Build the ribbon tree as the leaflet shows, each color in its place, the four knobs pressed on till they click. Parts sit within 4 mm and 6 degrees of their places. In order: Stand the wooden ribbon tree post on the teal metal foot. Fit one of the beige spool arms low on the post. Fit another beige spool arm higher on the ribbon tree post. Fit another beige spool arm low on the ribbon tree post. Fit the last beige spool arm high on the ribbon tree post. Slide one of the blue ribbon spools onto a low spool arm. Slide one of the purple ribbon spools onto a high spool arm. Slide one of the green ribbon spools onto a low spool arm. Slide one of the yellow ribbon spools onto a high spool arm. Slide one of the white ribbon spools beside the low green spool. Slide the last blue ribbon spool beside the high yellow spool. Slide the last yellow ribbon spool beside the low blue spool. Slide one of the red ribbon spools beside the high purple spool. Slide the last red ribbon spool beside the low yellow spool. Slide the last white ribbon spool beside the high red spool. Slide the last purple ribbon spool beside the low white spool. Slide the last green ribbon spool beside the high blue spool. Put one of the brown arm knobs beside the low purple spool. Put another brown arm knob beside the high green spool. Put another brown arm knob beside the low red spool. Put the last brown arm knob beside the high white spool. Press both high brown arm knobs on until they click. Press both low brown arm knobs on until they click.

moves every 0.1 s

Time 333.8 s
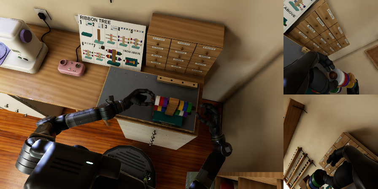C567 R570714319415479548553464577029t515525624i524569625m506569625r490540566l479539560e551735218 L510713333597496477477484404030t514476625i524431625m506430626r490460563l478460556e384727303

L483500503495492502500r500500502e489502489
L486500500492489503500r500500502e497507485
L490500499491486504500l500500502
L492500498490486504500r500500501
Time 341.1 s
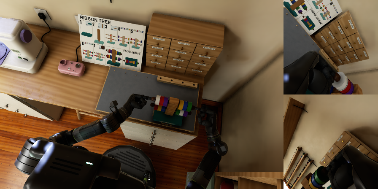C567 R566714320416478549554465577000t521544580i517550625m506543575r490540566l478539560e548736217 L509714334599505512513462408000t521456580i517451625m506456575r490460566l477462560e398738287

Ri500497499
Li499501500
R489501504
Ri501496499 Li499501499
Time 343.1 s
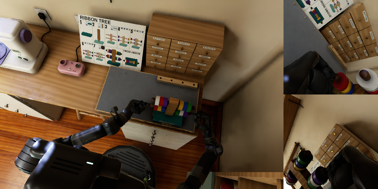C567 R567735320414479547551465578000t521544580i517548624m506543575r490540566l478539560e547736225 L507734333599505510511462408000t521456580i517453624m506456575r490460566l477462560e391739278

Li500499500
R498499501 L501499500i500498501
R495499501 L503499499i500498501
R493499502 L506500499
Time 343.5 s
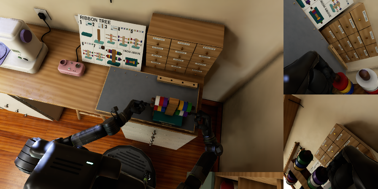C567 R567735320414479547551465578000t521544580i517548624m506543575r490540566l478539560e547737224 L508734333599505510511462408000t521456580i518453624m506456575r490460566l477462560e392739278

R492499502 L507500499
R491500503 L508500498i499499500
R490500503 L509500497
R490500503 L509500497
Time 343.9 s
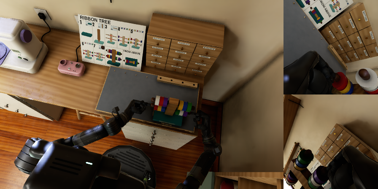C567 R566735320415479548552465578000t521544580i517550625m506543575r490540566l478539560e546737224 L508734333599505511512462408000t521456580i518454624m506456575r490460566l477462560e394740277

R490500503i501497499 L509500497
R489501503
Li499497501
hold
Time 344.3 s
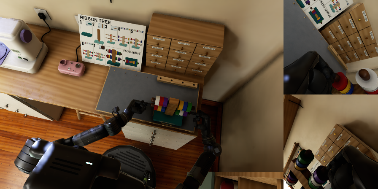C567 R566734320415479548552465578000t521544580i517551626m506543575r490540566l478539560e545737224 L509733333599505511512462408000t521456580i518454624m506456575r490460566l477462560e394740277

Ri500496499 Li499497501
Li499497501
Ri500495498 L510501497i499496501
Ri500494498
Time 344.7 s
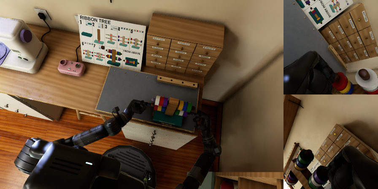C567 R566734320415479548552465578000t521544580i517549625m506543575r490540566l478539560e545737224 L508733333599505511512462408000t521456580i517453624m506456575r490460566l477462560e394740277

Li499496501
Li499497501
R492501503i500497499 L505501497
R500501501500500500500 L495500499
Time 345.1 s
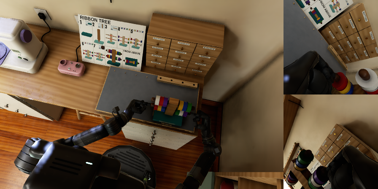C567 R566734320415479548552465578000t521544580i517548624m506543575r490540566l478539560e545737224 L508733333599505511512462408000t521456580i517454624m506456575r490460566l477462560e394740277

R507501497500503500500 L483499500i499495501
R515500492500509501500 L468495499i499495501
R518497487500514501500i500501500 L460492496i500498501e458485499
R519497483500517501500i500502501 L464491494e462485498
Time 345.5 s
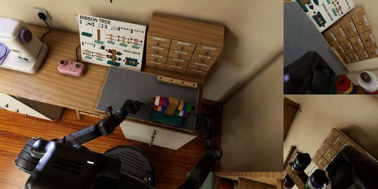C567 R571735318420478556560465572000t521544580i518545624m506543575r490540566l478539560e543738221 L499732332599505510511462408000t521456580i517452624m506456575r490460566l477462560e383737276

R519496481500518502500 L474492495i500499500e473488497
R521497480500518502500i500502501 L487496497i500501500e487495496
R520497480500518502500 Le495498498
R520497480500518502500 Li500501500
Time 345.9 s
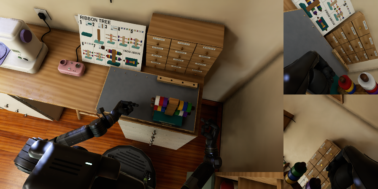C567 R579733311436477573576467556000t521544580i518547624m506543575r490540566l478539560e536740213 L492730331599505510511462408000t521456580i517452625m506456575r490460566l477462560e376734275

R518497481501518502500
R517497482501517502500
R514497484500515502500
R511497487500512502500 L500499501
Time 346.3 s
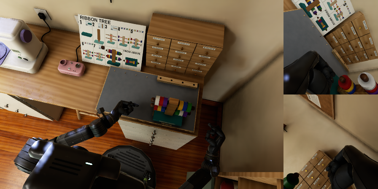C567 R586732304454475585587468538000t521544580i518547624m506543575r490540566l478539560e527741210 L492730331599505510511462408000t521456580i517452624m506456575r490460566l477462560e376734275

R507498491500508501500
hold
hold
hold
hold
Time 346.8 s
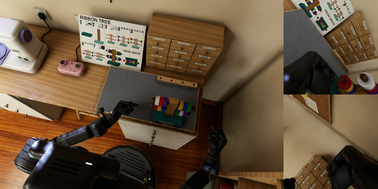C567 R588732301460475588590469531000t521544580i518547624m506543575r490540566l478539560e524741209 L492730331599505510511462408000t521456580i517452624m506456575r490460566l477462560e376734276

hold
R500500502
R500500503
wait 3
Lt500499501i500498501
Lt500500513i499486503m500500507r500500502
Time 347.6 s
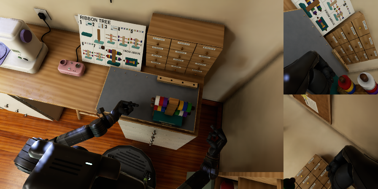C567 R588732302460475588590469532000t521544580i518547624m506543575r490540566l478539560e524741210 L492730331599505510511462408000t521456580i517452625m506456575r490460566l477462560e376734276

Lt498514535i500472504m499491529r500503518l501502510
Lt495542542i501452501m498463546r498481546l500494534
Lt495553529i503454498m498441541r497448552l496464547
Lt497540510i502470497m499447521r498433535l494435532
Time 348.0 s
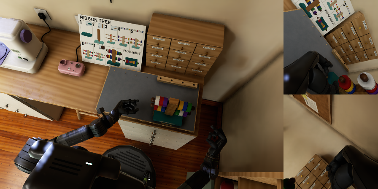C567 R588732302460475588590469532000t521544580i518547624m506543575r490540566l478539560e524741210 L492730331599505510511462408057t516490625i518411628m504425621r488444612l477456594e376734276

Lt499521499i503483496m500473504r499450510l496444510
Lt500508498m500490499r500480499
Lm500496500r500493498l499489495
hold
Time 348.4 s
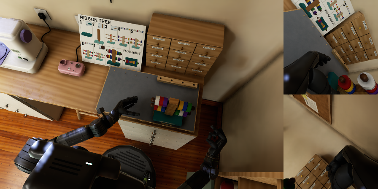C567 R588732302460475588590469532000t521544580i518547624m506543575r490540566l478539560e524741210 L492730331599505510511462408096t515511623i521395624m504395625r487396622l473402605e376734276

hold
hold
Rt500500501i499502501
Rt499499513i498514503m500500507r500499503
Rt497486535i500528505m499509529r500497518l501498510
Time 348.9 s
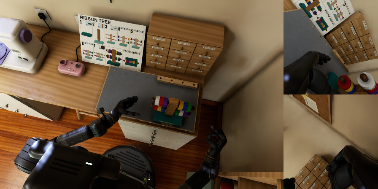C567 R588732302460475588590469532000t521544583i517550625m506543576r490540567l478539560e524741210 L492730331599505510511462408096t515512623i521394624m504393626r487393621l472397603e376734276

Rt495459542i502549501m498537546r498519546l499506534
Rt495447529i503546498m498560541r497552552l495535547
Rt498460510i502528496m499554521r498567535l493564532
Rt499479499i503515496m500527503r499550510l496554511
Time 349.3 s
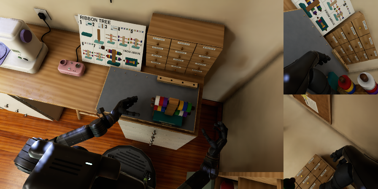C567 R588732302460475588590469532086t515496625i519598626m504596626r487583623l474570609e524741210 L492730331599505510511462408096t515512623i521394624m504393626r487393621l472397603e376734276

Rt500492498m500510499r500520498l499530496
Rr500507498l500512494
hold
hold
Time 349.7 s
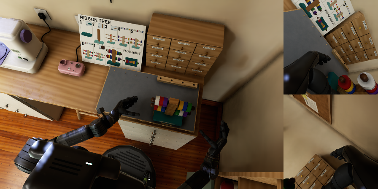C567 R588732302460475588590469531096t515488623i521601626m504606625r487606622l473601604e524741210 L492730331599505510511462408096t515512623i521394624m504393626r487393621l472397603e376734276

hold
hold
hold
hold
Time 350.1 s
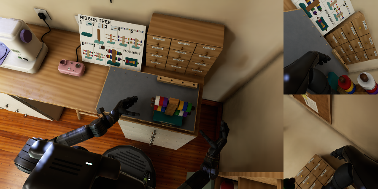C567 R588732302460475588590469532096t515488623i521601626m504606625r487606621l473601604e524741210 L492730331599505510511462408096t515512623i521394624m504393626r487393621l472397603e376734276

hold
hold
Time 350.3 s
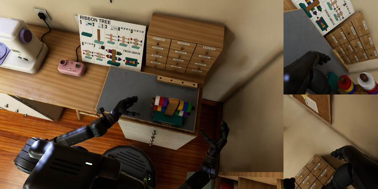C567 R588732302460475588590469532096t515488623i521601626m504606625r487606621l473601604e524741210 L492730331599505510511462408096t515512623i521394624m504393626r487393621l472397603e376734276

hold
hold
hold
hold
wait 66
done
